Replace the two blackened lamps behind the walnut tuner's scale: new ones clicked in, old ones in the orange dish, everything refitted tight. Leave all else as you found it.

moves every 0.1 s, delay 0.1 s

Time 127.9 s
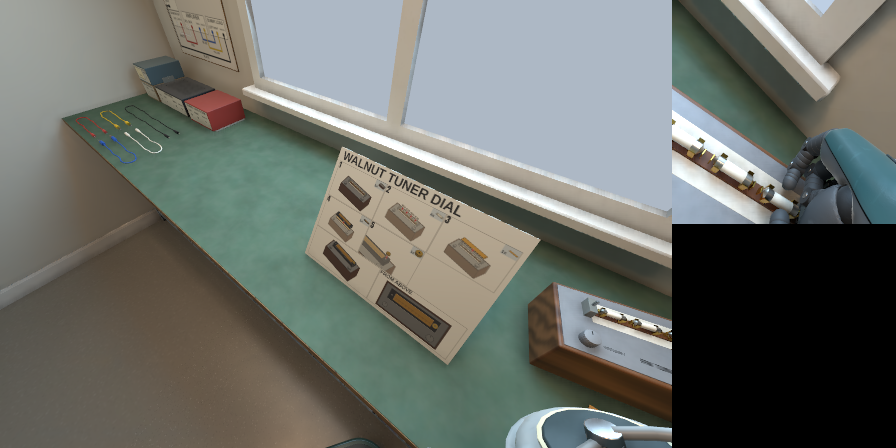C547 R660618287500600500543500590009t518530606i518563608m507544569r490541560l479539555e609512224

R498499500500499500500t500503500i500497500m500500503r500500505l500500504
R498500500t500505500i500495500l500500503
Ri500495500m500500501
Rt500503500i501495500
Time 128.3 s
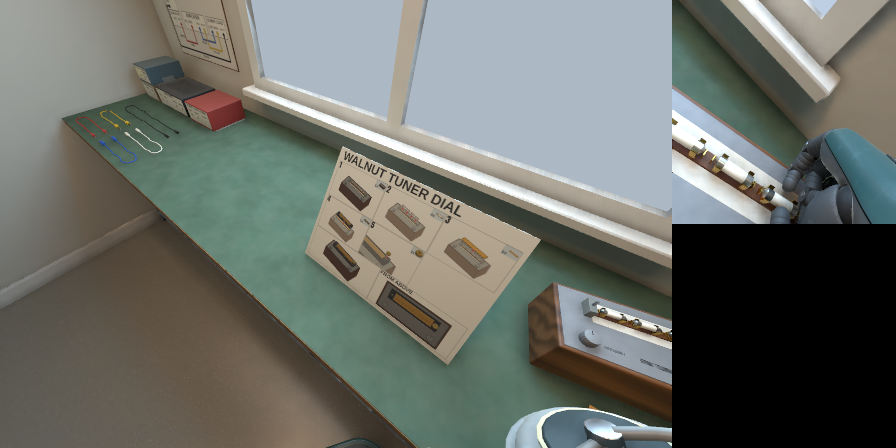C547 R660618287500600500542500591005t518532606i518561608m506544574r491540565l479539559e609512224

Ri501495500
Rt500502500i501495500
Rt500497500i500495500
Rt500500499i500498499
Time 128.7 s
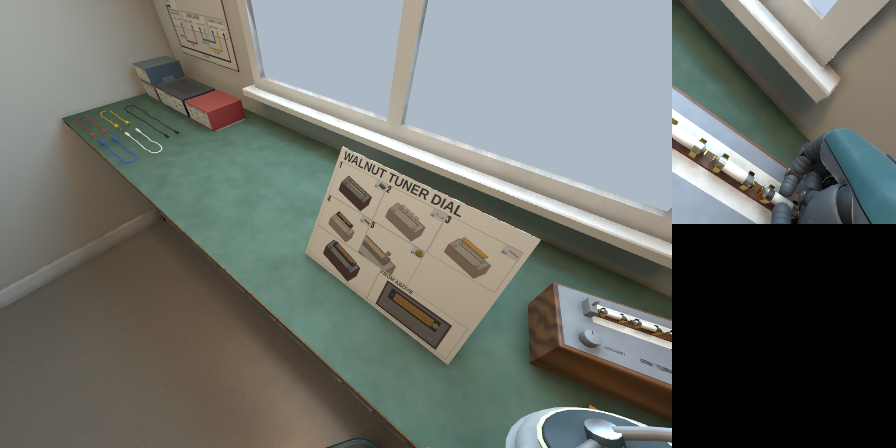C547 R660618287500600500542500591000t518535607i519556608m506544574r491540565l479539559e609512224

Rt500503497i500497497m500500498r499500499l500500498
Rt500506497i501495496m500500497r499500497l501500497
Rm500500497
Ri501494497m500500497r500500497l501501497
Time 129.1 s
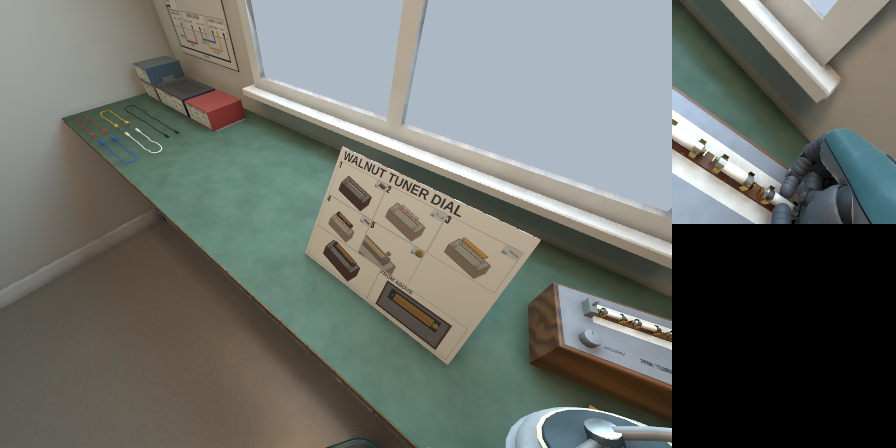C547 R660618287500600500542500591000t518534606i519555608m506544573r490540564l479539558e609512224

Rt500506498m500500497r500500497
Ri501493497m500500497l500500498
Rm500500497r500501497l500500498
Rm500500497l500500498
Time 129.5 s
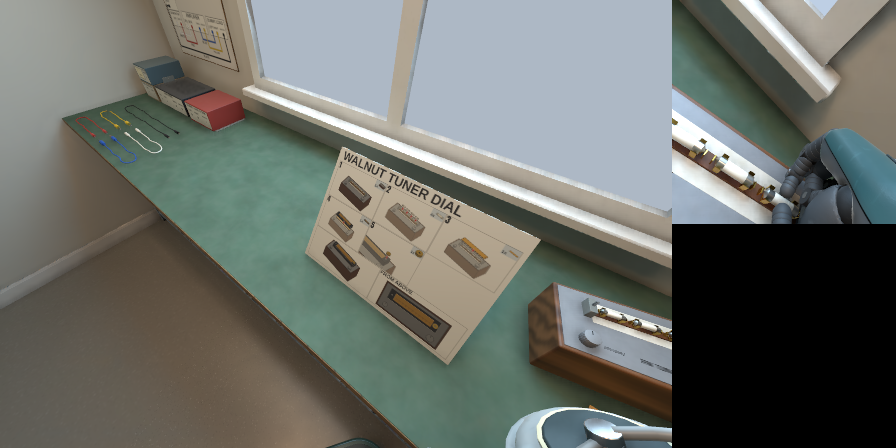C547 R660618287500600500542500591000t518535606i519555608m506544569r490540560l479540555e609512224

R499503500t501508496i502492495m500500497r500501497l500501498
R499507500m500500497l500501498
R499511500m500500497r500501498
R499513500m500501498l500501499
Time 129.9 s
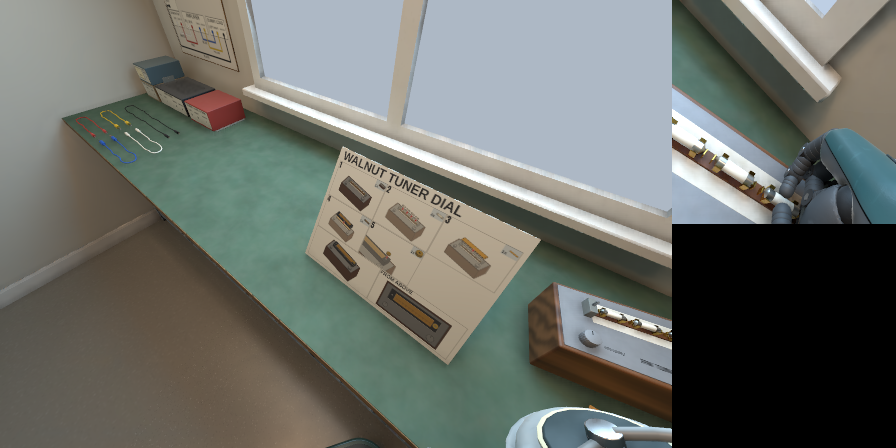C547 R660618288500600500542500591000t518535606i520555608m506544565r490541557l478541552e609513224

R498514500i500493497r500501499
Rm500501499
hold
hold
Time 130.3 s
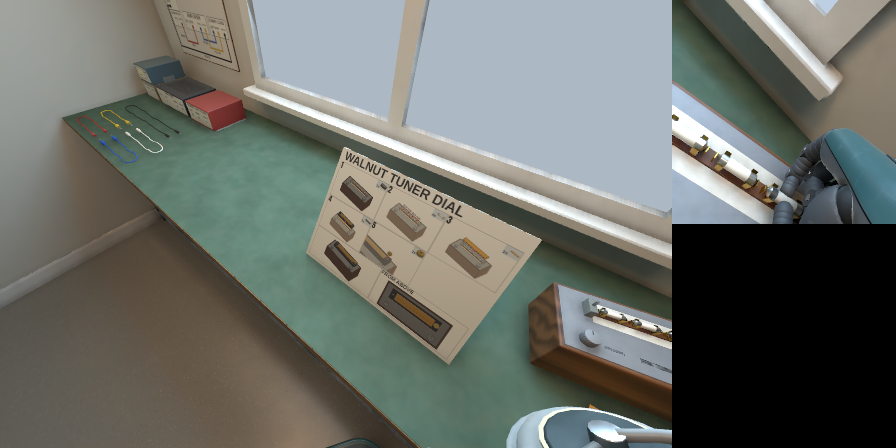C547 R661619288501600500542499591000t518536604i519554606m506545563r490543555l478542551e611514225

R498503500
R498495500500500501500
R498493500
hold
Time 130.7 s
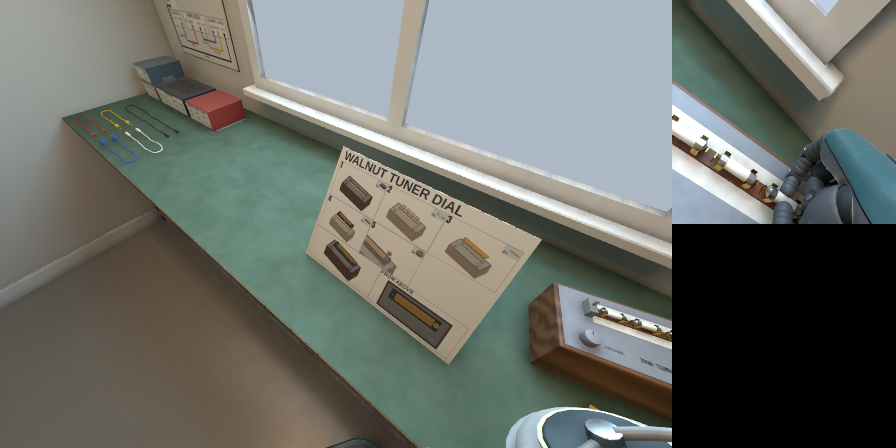C547 R660619288500600499542500591000t518535605i519554607m506545562r490543556l478542551e610513225

hold
hold
hold
R499499500t501506496
R499500500t500504498i501495497
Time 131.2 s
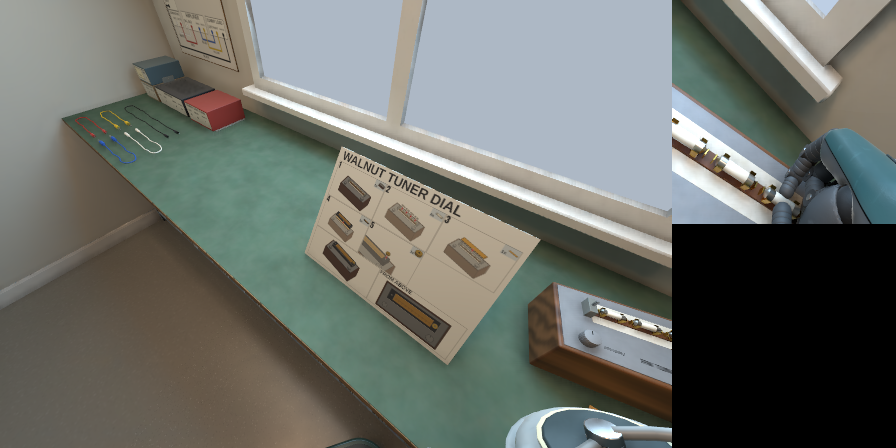C547 R659618287500600500542500591000t518535606i519555609m506545562r490543556l478542551e608512224

Rt500501499i500498499
R499500500t500499500i500501500
Ri500502500
Rt500498500i500502500
Rt500497500i499503500
Rt500494500i499507500m500499502r500499502l500499501
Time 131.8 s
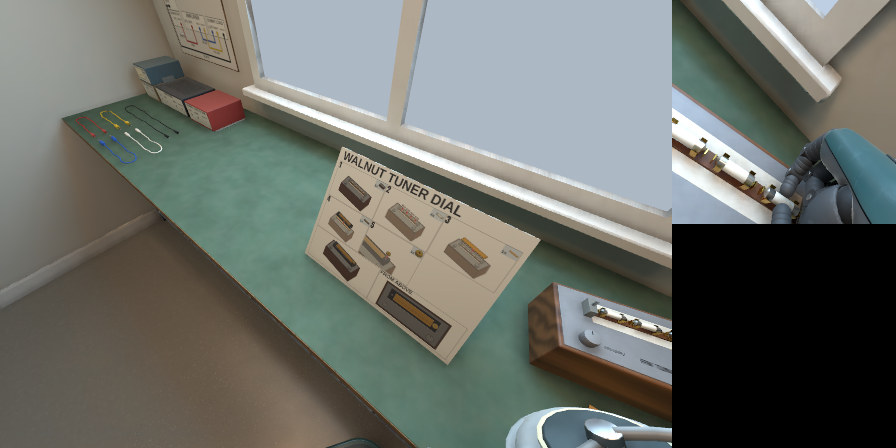C547 R660618288500600500542500591002t518534606i519556609m506545562r490543556l478542551e609512224

Ri499507499m500499506l500500503
Rt500499500r500498506l500499503
Rm500500506r500499504l501497504
R499498500m500500506l501498505
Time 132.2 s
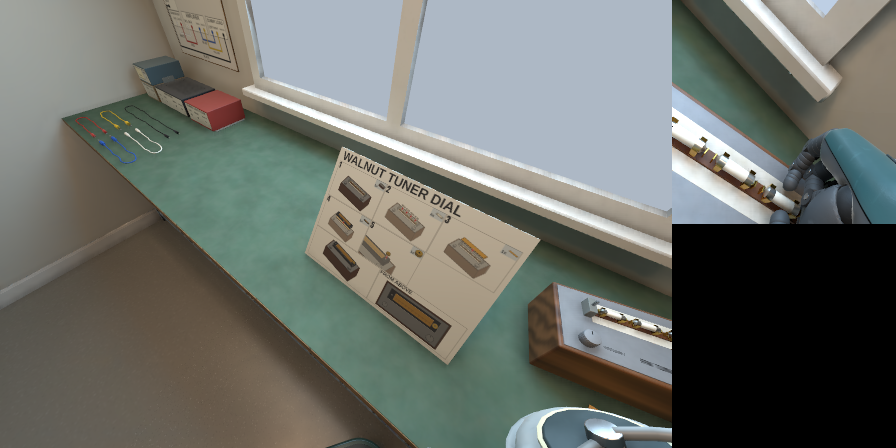C547 R660618288500600500542500591010t518528606i518564608m506544567r490541558l478541554e609513224

R499492500r500500502l500500503
R499485500r500500502l500501503
R498480500m500500502r500500502
R498480500r500500502
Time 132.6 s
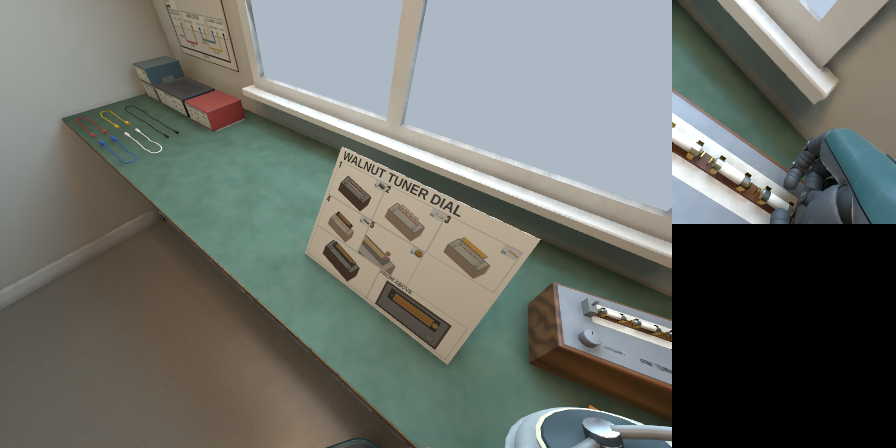C547 R660615287500600500542500591009t518530606i518564608m506544573r490541562l478540558e607510224

R499486500r500500502
Rr500500502
Rl501499500
Rr500499501
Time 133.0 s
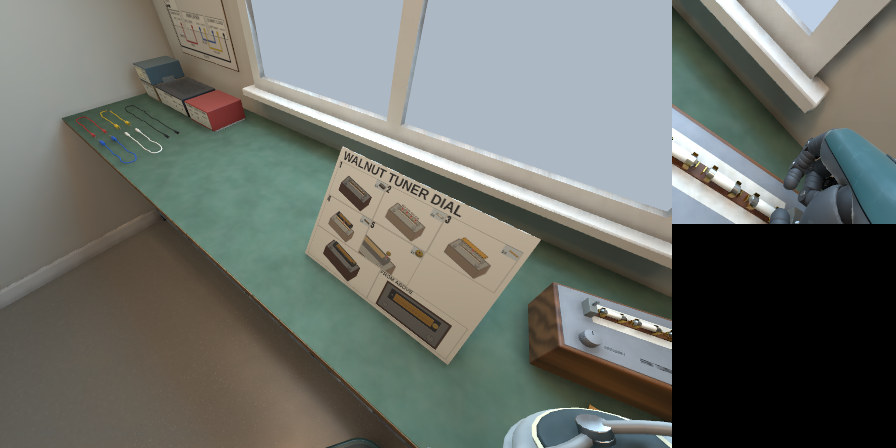C547 R660610287500600500542500591009t518530606i518564608m506544574r490541565l478540559e605507225

hold
R498497501
R499490501e502495500
R499482500e502487499
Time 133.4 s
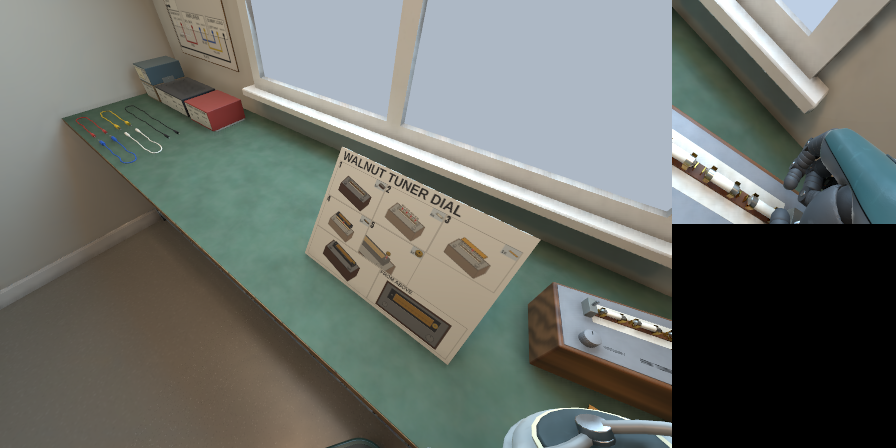C547 R660610288500600500542500591009t518530606i518564608m506544574r490540566l479539559e605507225

R499476500e502481500
R498477500e502480502
R499482501e504484502
Re504493502
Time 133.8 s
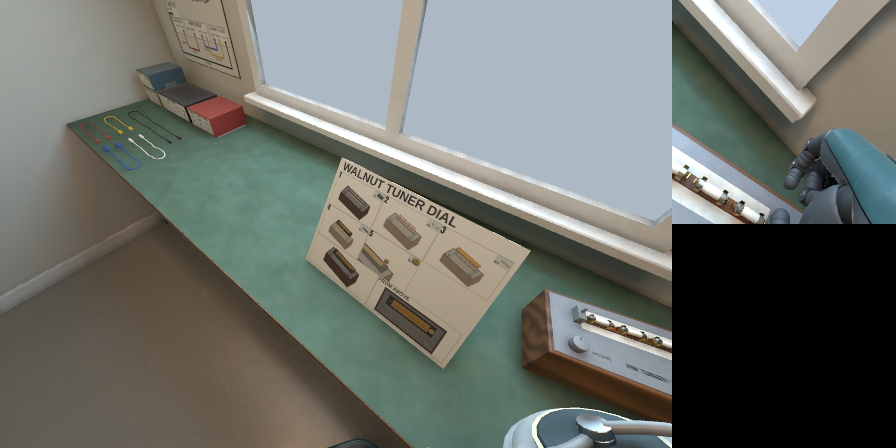C547 R660609287500600500542500591009t518530606i518564608m506544574r490540566l479539559e605507224

hold
hold
hold
hold
R498499500
